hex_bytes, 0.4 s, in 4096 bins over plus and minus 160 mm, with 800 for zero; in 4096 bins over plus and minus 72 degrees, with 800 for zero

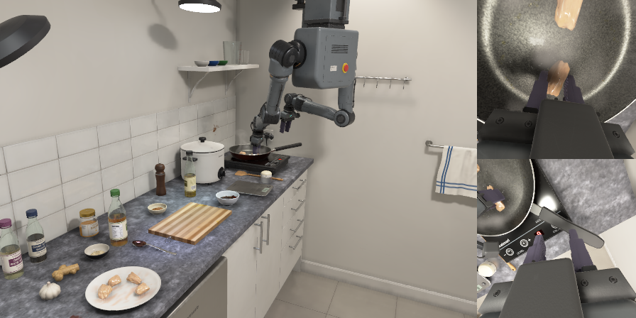R 300 474 2323, -13 98 15, 73 0 68, 40. L 121 618 2283, -4 98 20, 43 -16 89, 29. Base. Camera 708, 0 28 96, 100 -1 0

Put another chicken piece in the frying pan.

80080080080080080093580B80F7A2800800800836800800800
